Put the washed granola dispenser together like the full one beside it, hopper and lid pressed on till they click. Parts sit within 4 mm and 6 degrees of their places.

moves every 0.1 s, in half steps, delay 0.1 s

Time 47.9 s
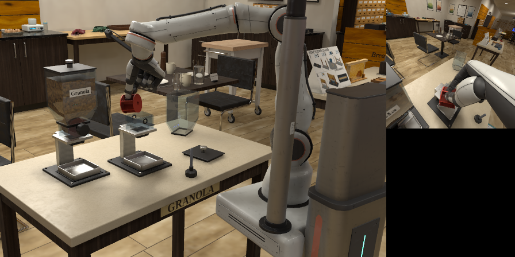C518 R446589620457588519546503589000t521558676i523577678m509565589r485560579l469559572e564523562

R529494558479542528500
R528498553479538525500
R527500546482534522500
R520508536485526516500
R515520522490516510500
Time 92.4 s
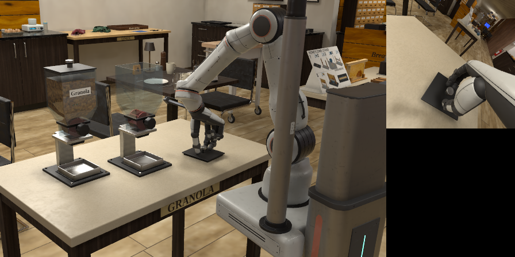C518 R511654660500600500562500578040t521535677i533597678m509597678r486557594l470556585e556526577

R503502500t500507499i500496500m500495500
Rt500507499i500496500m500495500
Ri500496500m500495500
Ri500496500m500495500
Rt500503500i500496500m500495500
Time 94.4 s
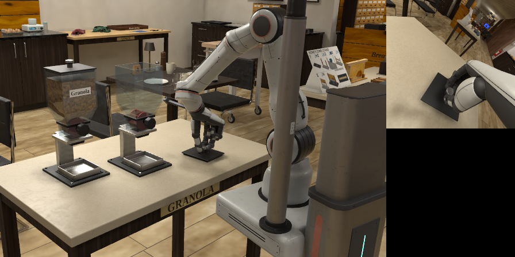C518 R511654660500600501562500578014t521549676i533585678m509583677r486557584l470558576e556526577

Rr500501497l500501497
hold
Rr500502499l500501499
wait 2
R501480499r499502499
R501460499
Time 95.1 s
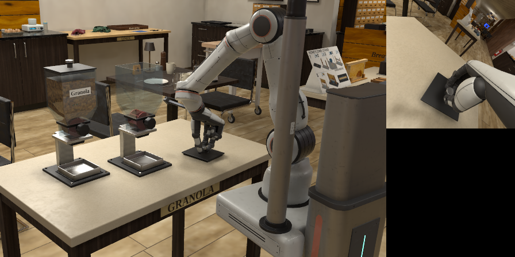C518 R511654660500600501562500578014t521549676i533585678m509583677r486560580l469559573e556526577

R501450501
R501456501
R501472499
R501490499
hold
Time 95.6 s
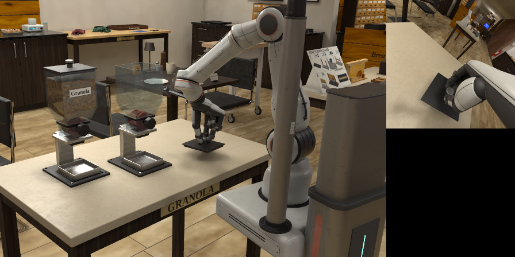C518 R511644660500600500562500578013t521549675i533585678m509583677r485561580l469560572e560524573

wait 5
R500498500
hold
hold
hold
R500480500498498504500
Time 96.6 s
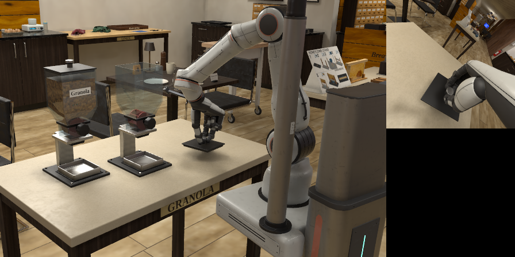C518 R511644660500600500562500578013t521549675i533585678m509583677r485561580l469560572e560524574

R494456503494496508500
R488426505492490512500
R483406508492482512500
R477386510494474508500
R471380510497470506500
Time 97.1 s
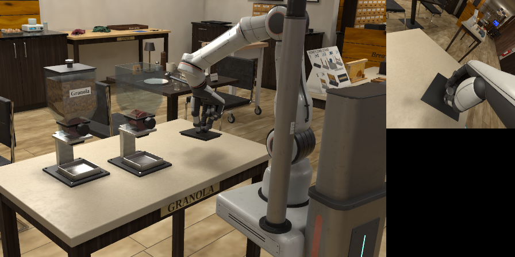C518 R508630661492600495556508583013t521549675i533585678m509583677r485561580l469560572e567523568

R469376507500464503500
R472378505501462499500
R469374502506458495500
R468376497507456493500
R469378490509456492500
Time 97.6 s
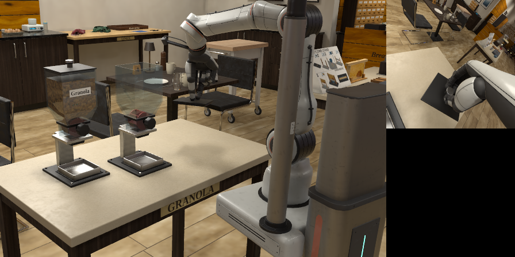C518 R499594662496600494521507598013t521549675i533585678m509583677r485561580l469560572e574522561

R469378487510454490500
R465380480510452488500
R457382474510450488500
R449392465509448489500
R438400457506444492500
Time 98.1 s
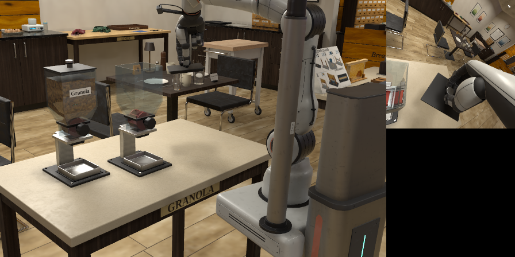C518 R490564658508600503482498598013t521549675i533585678m509583677r485561580l469560572e575522561

R423426446499444496500
R409450440494448503500
R400482440487456509500
R402504438481464515500
R412522446478474518500
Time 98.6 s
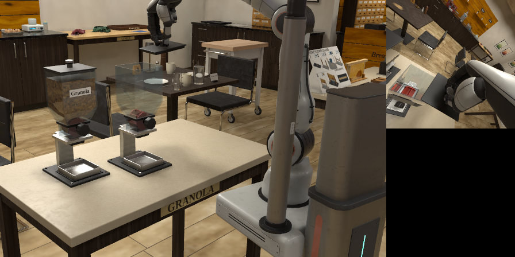C518 R466547642507600505435501576013t521549675i533585678m509583677r485561580l469560572e566523566

R428528455478484518500
R457534471482492513500
R482534487491496508500
R497524497496500504500
hold
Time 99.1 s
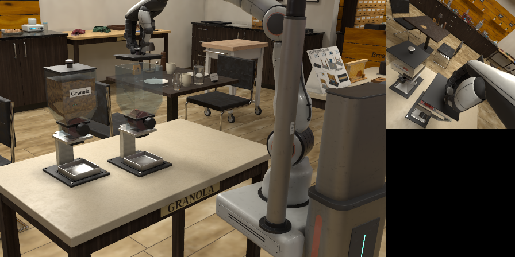C518 R451554633498600492426504567013t521549675i533585678m509583677r485561580l469560572e564523568

hold
hold
hold
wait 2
R506498500
hold
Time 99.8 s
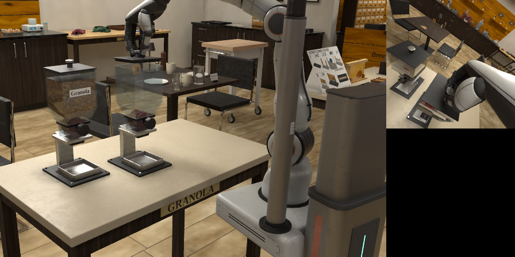C518 R451556633497600491427504568013t521549675i533585678m509583677r485561580l469560572e564523567

hold
hold
R504502496501498501500
R507508493503498500500
R507512493
R504516499
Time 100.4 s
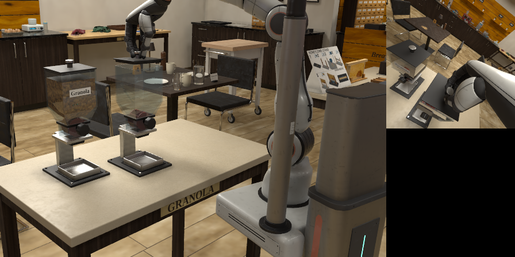C518 R452557632497600493426503567013t521549675i533585678m509583677r485561580l469560572e566523566

R503514503
R503506506
R503502506501500501500
R504504504504500502500
R504504499507500502500
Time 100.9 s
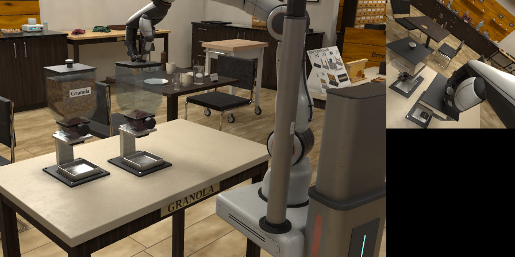C518 R452560633497600493426502567013t521549675i533586678m509582677r485561580l469560572e567523566

R503504492510500502500
R503506492
R503508494
R503506497
R503506497500500500500
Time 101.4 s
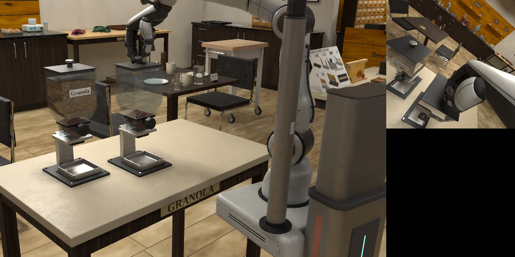C518 R452561632496600499426498567013t521550675i533586678m509583677r485561580l469560572e569522564

hold
hold
R501516499
R501526499
R501538499t504538484i497478491m499483492
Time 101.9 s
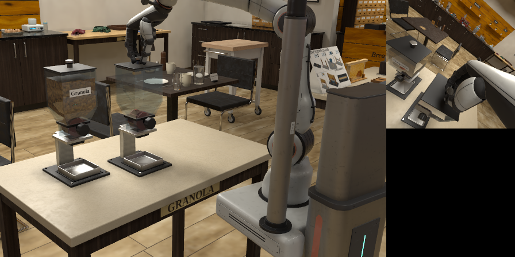C518 R452561632495600499426497567012t521550675i533586678m509582677r485561580l469560572e570522564

R501546499
R500556500t505538484i497477492m499482492
R497564500
R497566500
hold
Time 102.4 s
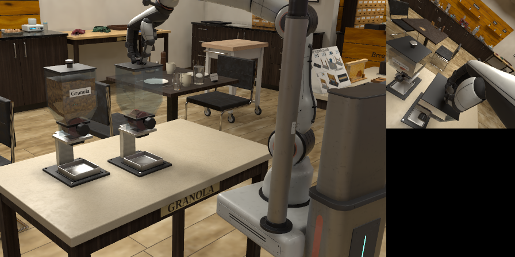C518 R453562632494600499426496567012t522551675i534587678m508582677r485561580l469560572e571522563

hold
R497554500
R497542500
R497528500
R499516499
R499504499
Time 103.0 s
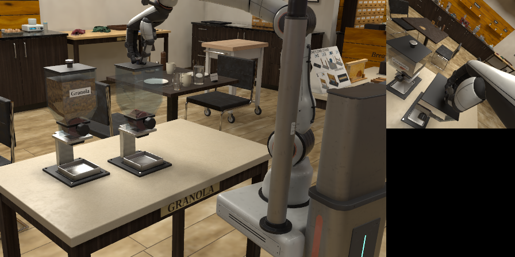C518 R452562632496600499426498567012t522551675i534586678m508581677r485561580l469560572e570523564

R500496497
R501490499
R503484500
hold
hold
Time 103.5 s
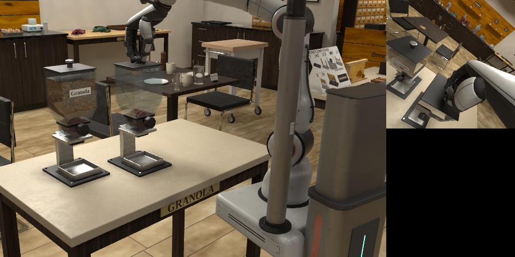C518 R452560632496600499426498567012t522550675i534586678m508581677r485561580l469560572e569523564

hold
R504500499
R504506499t503530488i497483494m500487493
Rt501510497i499494498m500495498
R503498500t500499500i500501500m500501500
Rt500499500
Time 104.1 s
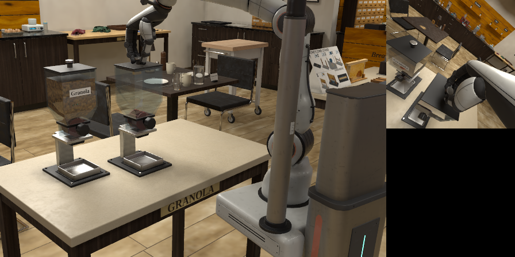C518 R452561632496600499426498567012t522550676i535586678m508581677r485561580l469560572e570522564

Rt500499500i500502500m500502500
Rt500498500i500502500m500503500
Rt500494500i499506500m500508500r500499502l500499502
Rt500486501i499512500m500516500r500500505l500500504
Rt500483501i499513500m501518500r500498505l500498505
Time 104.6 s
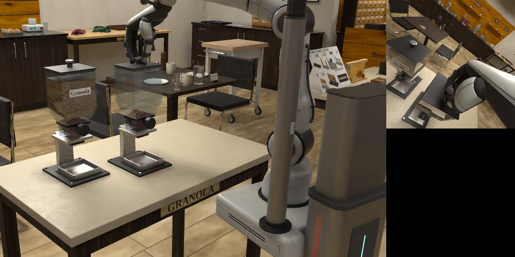C518 R452561632496600498426498567029t521542676i534594678m508591677r485560582l468559574e569522564

Rt500491501i500506500m501510500r500497509l501497508
Rt500499500i500499500m501501500r500498507
Ri500496500r500501505l501499505
Rr500500503
Rl501500502
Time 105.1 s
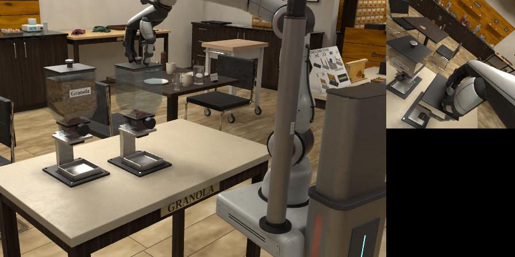C518 R452561632496600499426498567043t522535676i534598678m509599677r486559591l469556583e569522564

Rr500499502
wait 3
R503484500
R503466500t499497501i500504500m500503501
R503450500t500491501i500509500m500509501
R503444500t500486500i500514500m500513500
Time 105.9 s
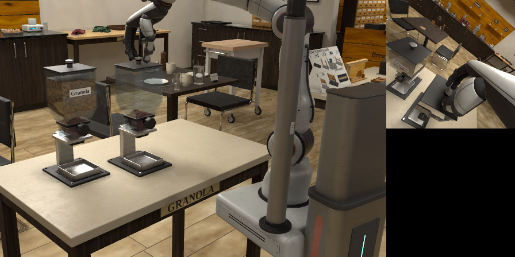C518 R452557632496600499426498567046t521533677i534600678m509600678r486558593l470556584e568523565

R506432500
R510422502
R511418503
R510426505
R508442503
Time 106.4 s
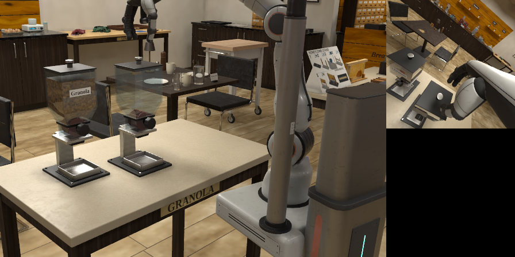C518 R453539632496600499426498567070t521521677i534612678m509612678r486558593l470556584e563523568

R507460502
R506480500
hold
hold
hold
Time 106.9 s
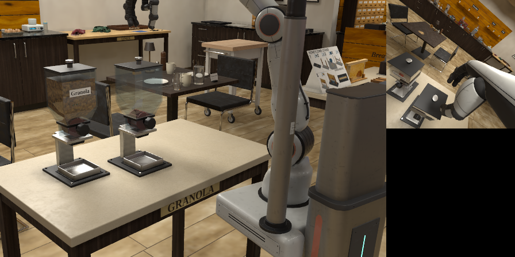C518 R454530633496600499426498567070t521520677i534612678m509612678r486558593l470556584e559524571

hold
hold
hold
hold
hold
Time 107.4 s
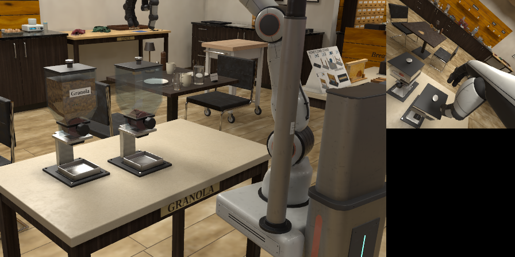C518 R454530633496600498426498567070t521520677i534612678m509612678r486558593l470556584e559524571

hold
hold
hold
hold
hold
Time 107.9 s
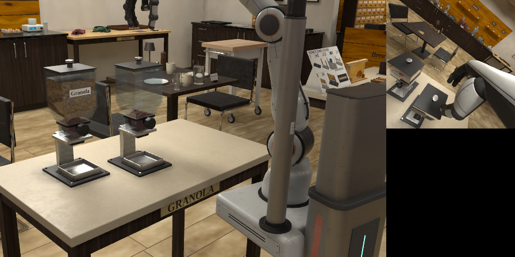C518 R454530633496600498426498567070t521520677i534612678m509612678r486558593l470556584e559524571

done
